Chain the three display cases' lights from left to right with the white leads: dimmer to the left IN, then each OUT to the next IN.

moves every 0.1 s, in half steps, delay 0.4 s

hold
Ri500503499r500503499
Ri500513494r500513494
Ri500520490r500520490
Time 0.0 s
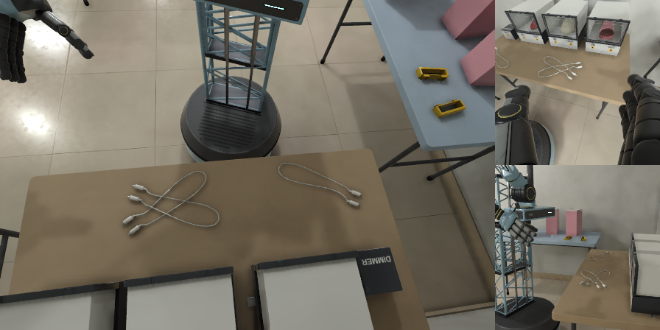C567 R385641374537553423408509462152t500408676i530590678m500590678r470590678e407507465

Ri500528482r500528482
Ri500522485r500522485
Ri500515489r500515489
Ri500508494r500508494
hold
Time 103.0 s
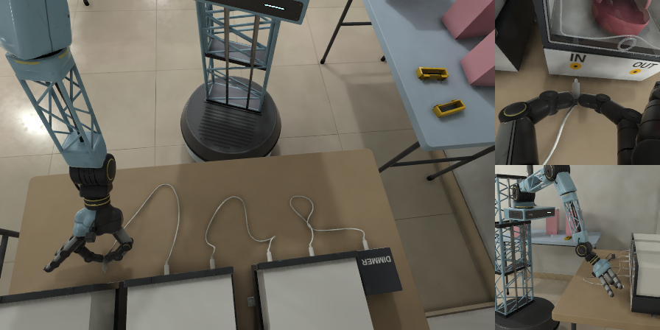C567 R413710259497567426401487492005t500483658i530623659m500511660r470621660e428559356

R503500489
R502498490
R501500493
R501502493
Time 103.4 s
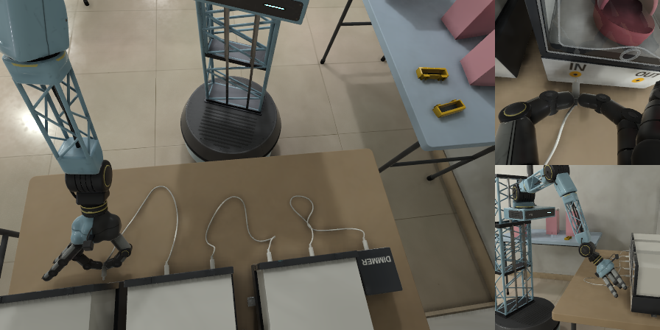C567 R413710255498567426401487491005t500483658i530623659m500511660r470621660e427560356

R501502493493498499500
R502500495488498499500e496516497
R500500496486498498500
R501498493486498498500
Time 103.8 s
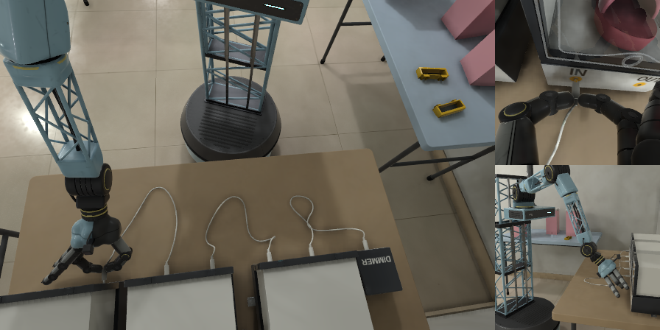C567 R414710253498567426401487491005t500483658i530623659m500511660r470622660e428561356

R500498491
R501500488
R502498486
R502498486
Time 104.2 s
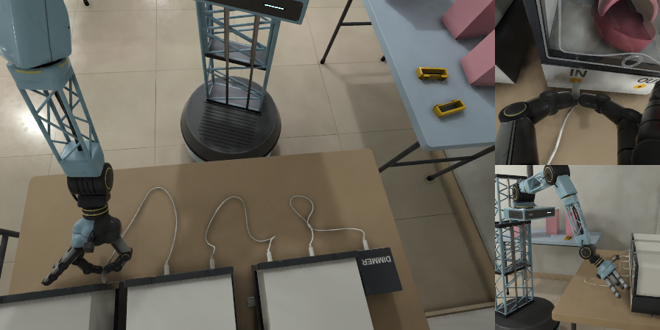C567 R414711252499563422401487490005t500483658i530623659m500511660r470622660e427563356

R501498484
R502498483
R501498481
R502498483
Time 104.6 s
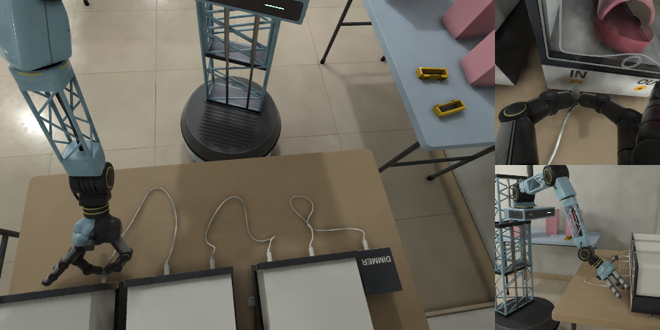C567 R414711251500560420401487490005t500483658i530623659m500511660r470622660e425565356

R502498486
hold
hold
hold
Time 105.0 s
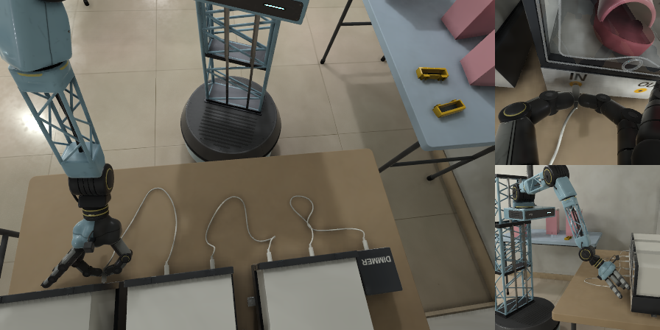C567 R414711250500560420401487490005t500483658i530623659m500511660r470622660e426566356

R502498490
R501498488
R501498488
R501498488
hold
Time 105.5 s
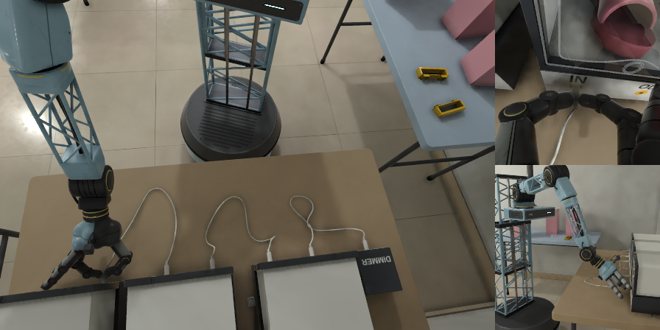C567 R414710249500560420401487490005t500483658i530623659m500511660r470622660e426566356

hold
R499498494
R497498499
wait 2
R499500503
R498500505
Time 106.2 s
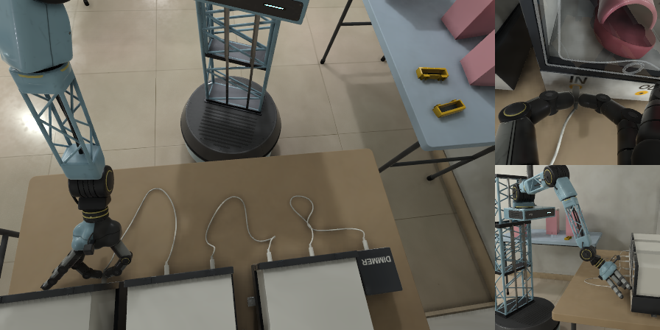C567 R414710249500560420401487490005t500483658i530623659m500511660r470622660e426566356

hold
hold
R500498500
R500498496
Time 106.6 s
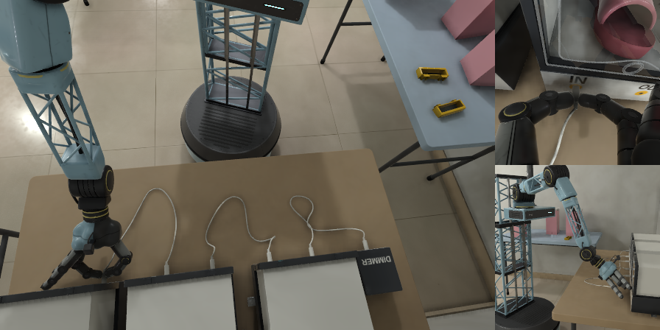C567 R414710249500560420401487490005t500483658i530623659m500511660r470622660e426566356

R500498491
R499498489
R501498488
R500498487
hold
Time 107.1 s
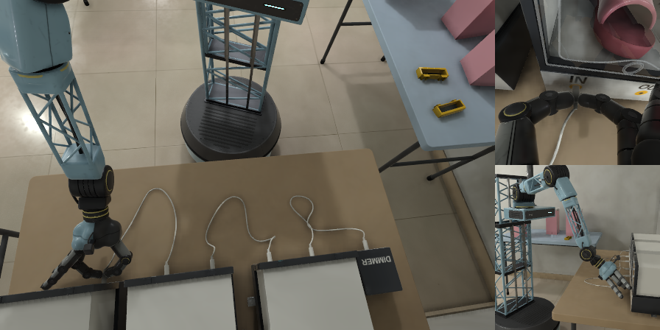C567 R414710249500560420401487490005t500483659i530623659m500511660r470622660e426566356

R500498487
hold
hold
hold
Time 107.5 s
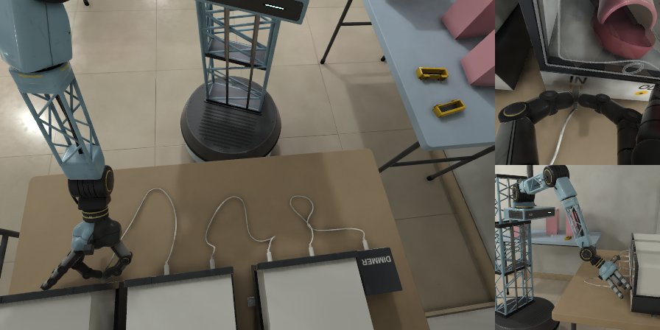C567 R414710249500560420401487490005t500482658i530623659m500511660r470622660e426566356

hold
hold
Ri500502498m500481488
R498500496t500506497m500490495r500501499
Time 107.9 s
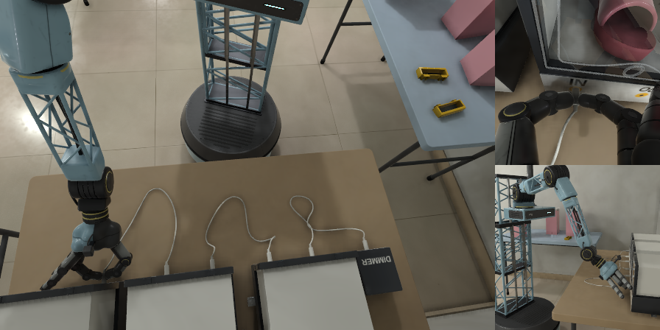C567 R414710248500560420401487490005t500482658i530623658m500511660r470622660e426566356

R497500499t500499500i500501500m500500501r500501500
Rm500501500
Rt500499500m500502500r500501500
R500500500t500499500i500502498r500500501
Rt500498500i500504496m500503500r500499501
Rt500494500i500500501m500506500r500499500
R499498503t500490501i500499501m500510500r500503498
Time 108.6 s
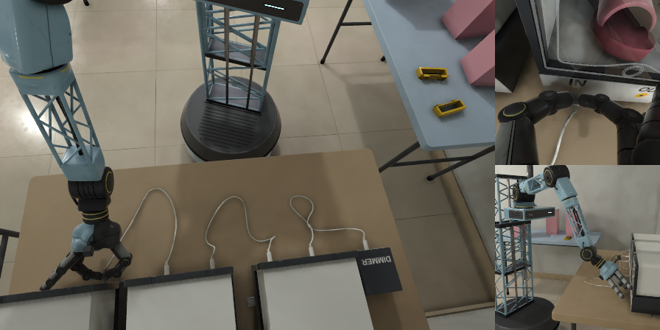C567 R414710248500560420401487490005t500482658i530623658m500510660r470621660e426566356

R498484514t500489501i500499502m500512500r500503497
R497466529t500490500m500513500
R495448543t500490501m500512500r500502498
R493440551t500489504m500512502e498430526
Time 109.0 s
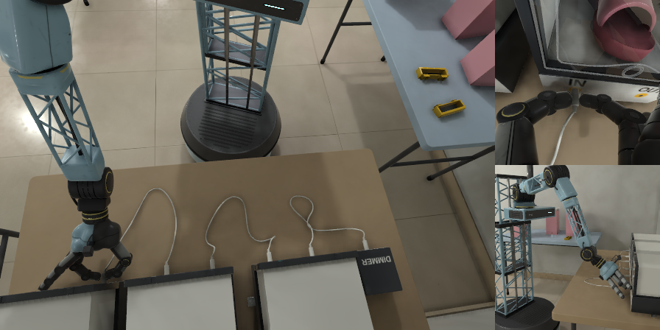C567 R414710248500560420401487490010t500480658i530626656m500513660r470621660e426566356

R492440554509500500500t500488509m500512507e506420529
R493442556519502501500t500489512i500501499m500508509e512412532
R493438560526502502500t500494508m500508509e513406538
R491434565529500503500t500498503e514402544
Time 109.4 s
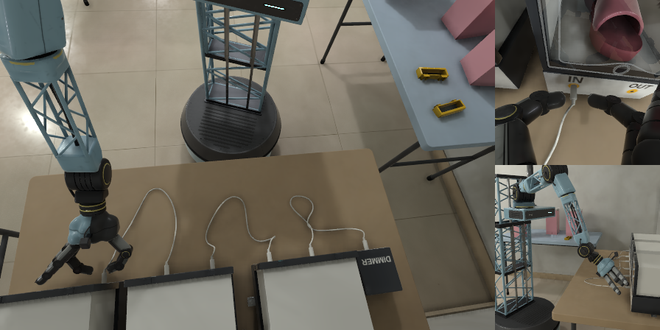C567 R413704253500559420401487490036t500468659i530624658m500528660r470624658e425559359

R491438565530500502500t500499501i500502498e511408551
R492444563529502503500e502422555
R493452556527500504500t500497501e493438556
R492456549524500503500t500501498i500503497
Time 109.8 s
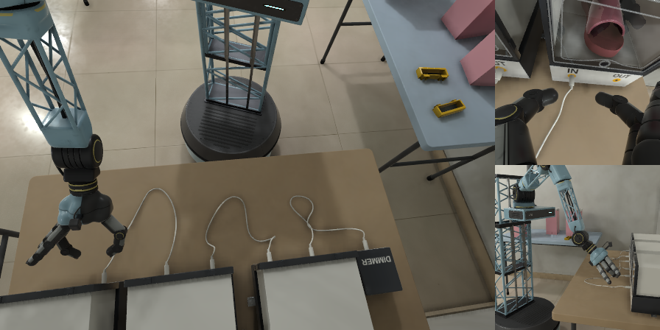C567 R412690267498569428401487490063t500455670i530623659m500541670r470624657e428536367

R494466539519500501500t500502498
R497474529514500502500
R499488516509500500500
hold
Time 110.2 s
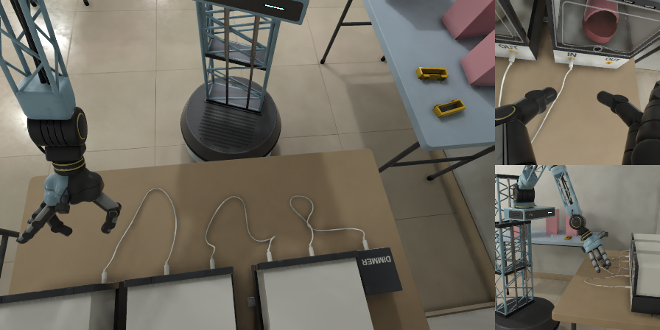C567 R410680278496580440402487489066t500454672i530623659m500543672r470624657e429525375

hold
R500500500
hold
hold
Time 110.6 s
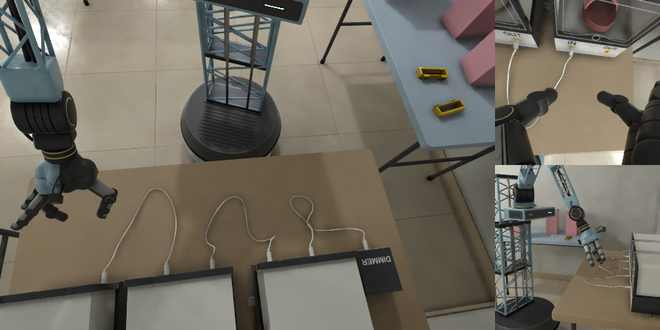C567 R409675285495585448402487488064t500455670i530622659m500543672r470624657e427519382

hold
hold
hold
hold
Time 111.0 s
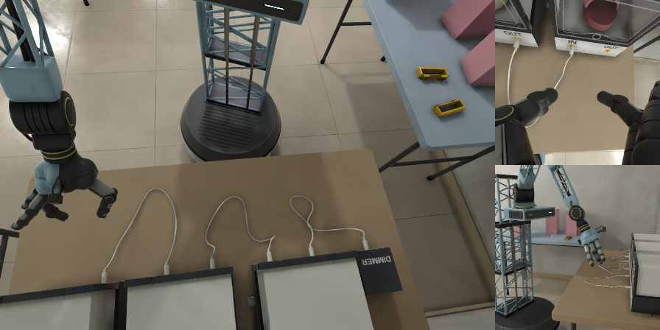C567 R409675285495586449402487488064t500456670i530622659m500543672r470624657e426519383

hold
hold
hold
hold
